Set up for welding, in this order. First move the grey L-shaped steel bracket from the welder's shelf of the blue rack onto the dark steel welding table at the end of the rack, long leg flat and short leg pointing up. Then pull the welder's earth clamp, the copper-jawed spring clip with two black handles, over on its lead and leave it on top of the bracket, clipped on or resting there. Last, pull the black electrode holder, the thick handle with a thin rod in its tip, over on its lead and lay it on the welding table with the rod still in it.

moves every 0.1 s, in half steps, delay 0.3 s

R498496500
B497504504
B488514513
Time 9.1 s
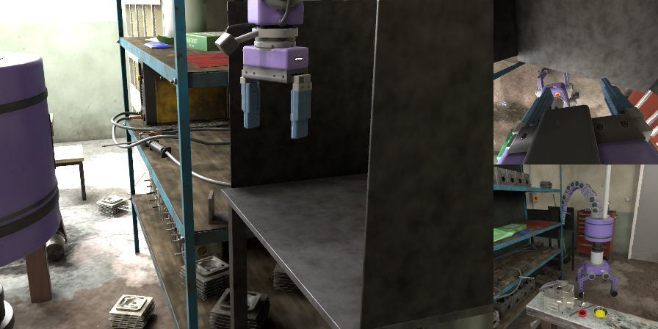C516 R509552466500600500569500428094e483435459

B478525522
B472532528
B473531528
B480523522
B490511511
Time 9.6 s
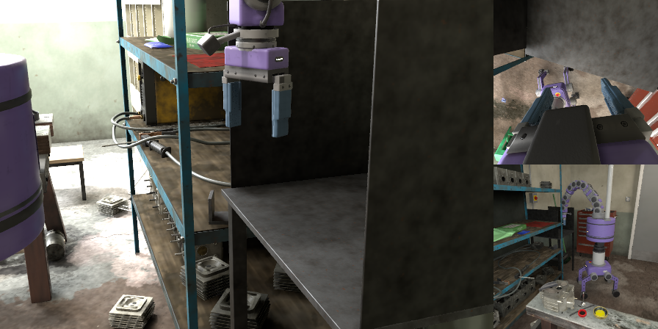C516 R495552474500600500573500432094e468435466

B493507508
R511504490 B487515516
B479528525
B475536528
B478534526
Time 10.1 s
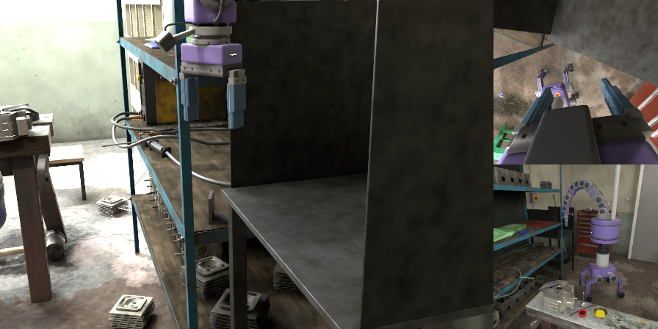C516 R482552482499600500578501437094e456436471

B485523518
B493510509
B493509510
B486520518
B480533526
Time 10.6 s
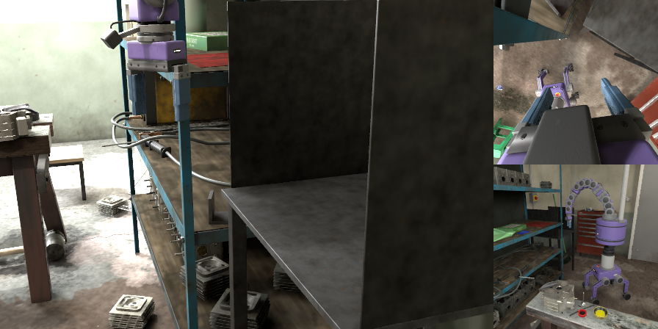C516 R458551495501600499582499443094e436435481

B479538529
B482533524
B489519515
hold
hold
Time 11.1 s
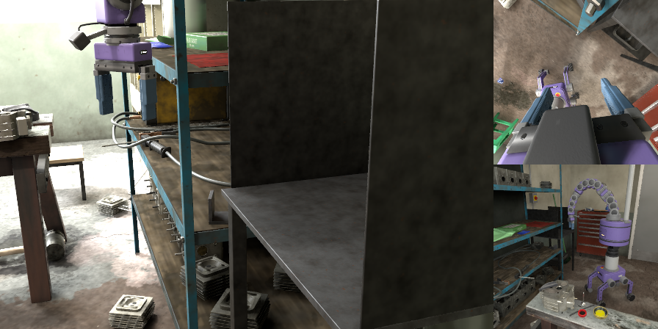C516 R435551505500600499587499451094e413435490

hold
hold
hold
hold
R496500501 B500500500
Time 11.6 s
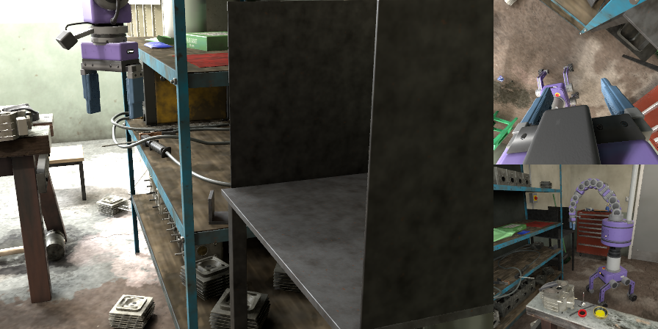C516 R436552505499600500587500451094e413436489

R498514498e502520500
R500532498e502536500
R498544498e502546502
R498546500e505548503
R498540498e502544502
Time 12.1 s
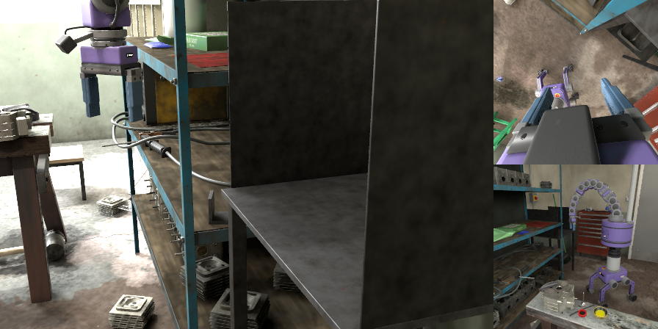C516 R435556505500600500587500451094e413440490

R498534498e498538500
R496524499e496532499
R496510501
R498498500
hold
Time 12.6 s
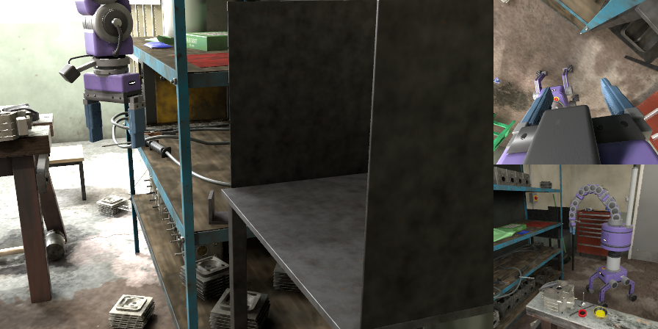C516 R435567505500600500587500451094e413451490

hold
hold
R499504508500508500500
R499512520502516498495
R499522536502530498500
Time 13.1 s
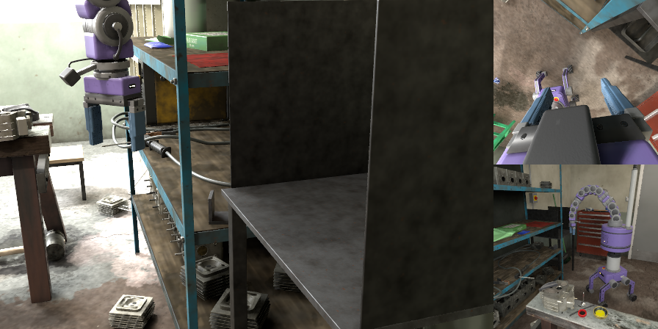C516 R435567505500600500587500451094e413451490

R500532551501542496493
R504544568501554496500
R506550578501566494500
R502556583503570491500
R496560581503570491500
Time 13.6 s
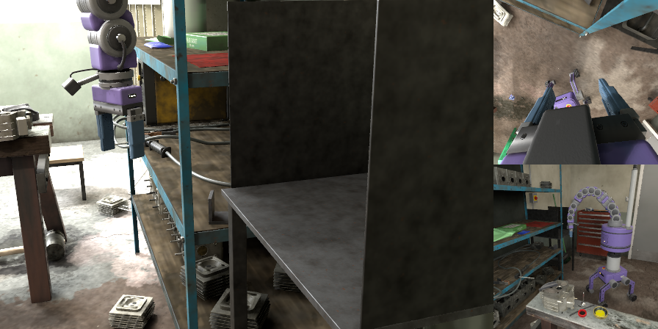C516 R436575516502600500567499425086e413459502

R494560578504572489500
R491564574504570487500
R491560560502562486500
R491558546502556484500
R497552533501550478500
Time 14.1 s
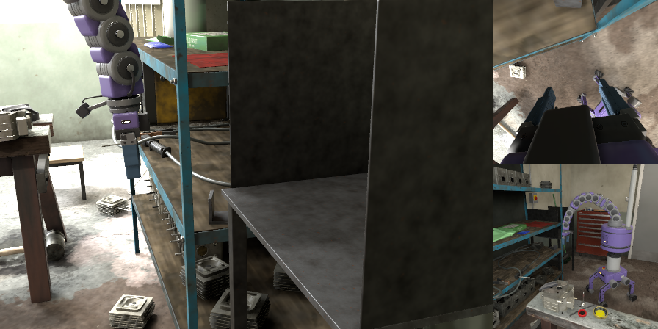C516 R436593538510599497505496400086e406478524

R507548517496540472500
R522538509495532466500
R542524494492518459500
R563504486489504453500
R575484487489488453500
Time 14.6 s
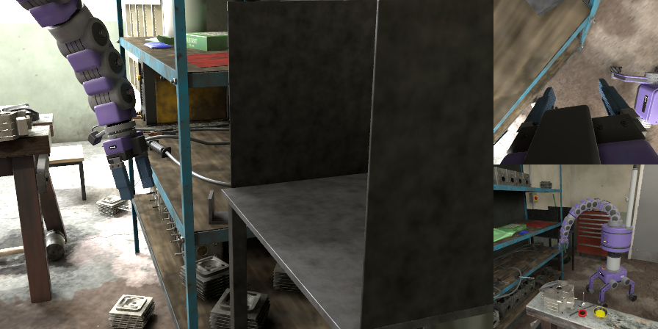C516 R437608546528595486462497407086e399497531

R579468488487476455500
R568464496490472463500e493518491
R553470500492474473500e498510500
R530480499494486485500
hold
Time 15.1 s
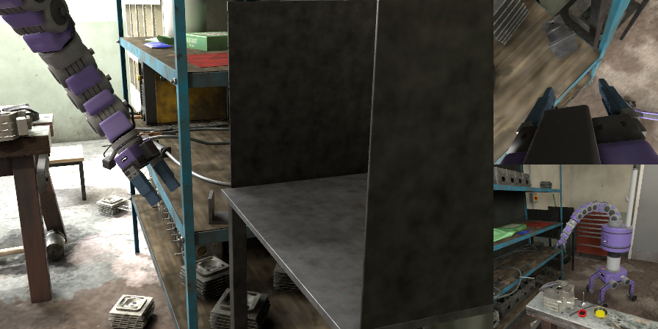C516 R455605543563576483473501404086e396506530

R500494502500498498500
hold
R500496498502500498497
R506500497
R512504496500500500500
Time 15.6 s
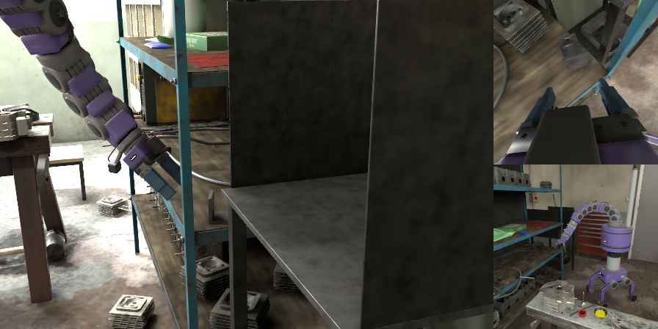C516 R459603543569571486480500402086e396507530

R521510493
R531514489
R542520485500498500500
R552522484500498498497
R552524484
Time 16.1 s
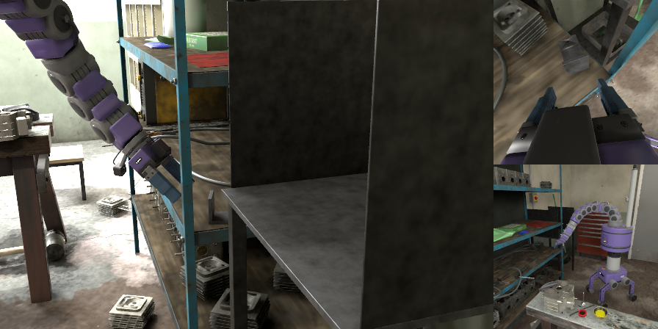C516 R464606543569571486480500402083e400510527

R551522486
R544518485
R538514486
R533510491
R529506492500498498500
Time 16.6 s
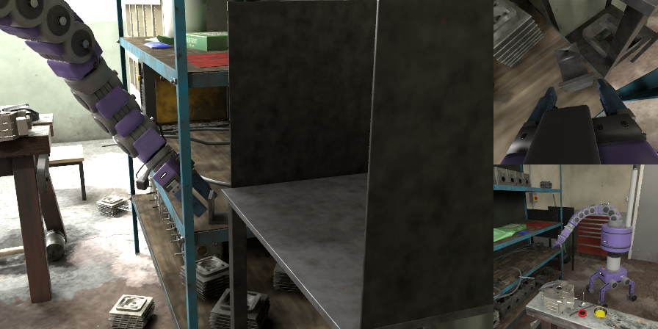C516 R478613539569571486480500402080e412520521

R519504493
R513502494
R508498497
hold
hold
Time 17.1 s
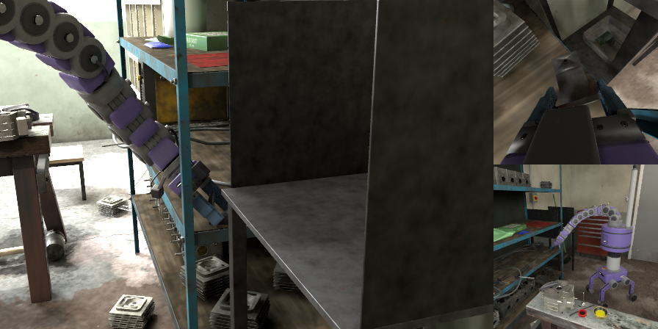C516 R485616537570571486481500402080e416525518

R498496500500500500460
R498496500500500500460
R498496500500500500460
R498496498500500500460
R498496498500500500490
R498496498500500500490
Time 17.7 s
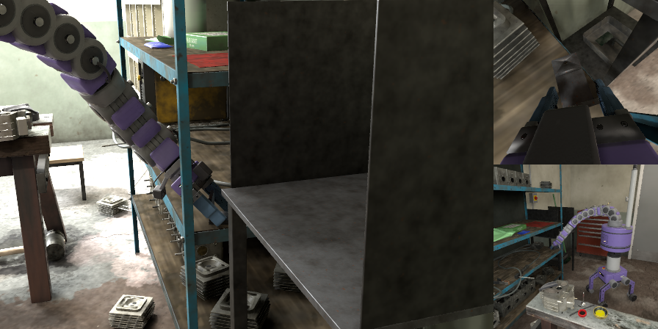C516 R485616537570571487481500402067e416525518

R498496498500500500490
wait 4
R496492501
R492486503
R487474508
R480464513
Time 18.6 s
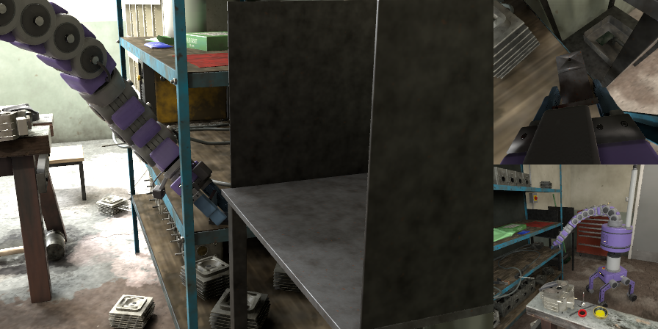C516 R485616537570571487482500402065e416524518

R466454513
R452448515
R436448516
R423450516
R413454511500500500500
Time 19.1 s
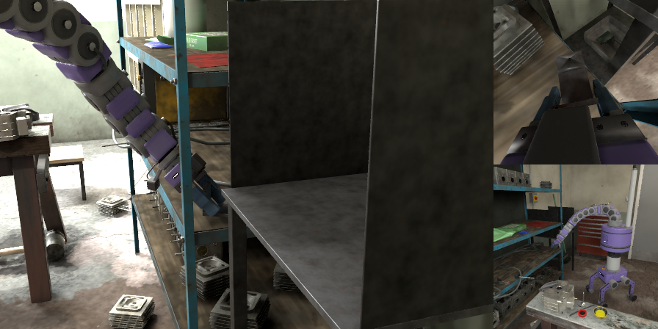C516 R479609540569571487482500402065e411514522

R410452510e416446543
R410452504500500498500e409450556
R411450499e401450554
R416444493
R421440486
